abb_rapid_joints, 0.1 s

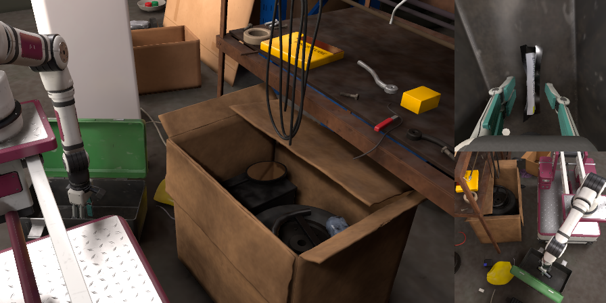R joints 33 109 -4 80 -34 -12 -47, 648 -198 36, 3 3 -100, 75 -66 0, 56. Torso joints 99. Camera -637 -49 1129, 73 -40 -56, -48 -88 0
MoveAbsJ [32.6,109.3,-4.3,80.1,-33.7,-12.0,-46.8], vmax, fine, tool0;
g_MoveTo 55.8;
Set_torso [99.4];

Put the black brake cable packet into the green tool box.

MoveAbsJ [32.6,109.1,-4.2,80.4,-33.7,-12.0,-46.8], vmax, fine, tool0;
g_MoveTo 63.9;
